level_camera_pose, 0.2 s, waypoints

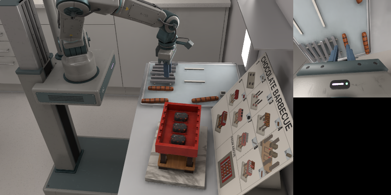R 53 668 974, 0 100 0, -31 0 -95, 23. Base. Camera 1637, -3 63 77, 100 5 0
R513667494500600500469500405023 B500500500

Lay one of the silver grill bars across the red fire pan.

R513672499500600500483500401023
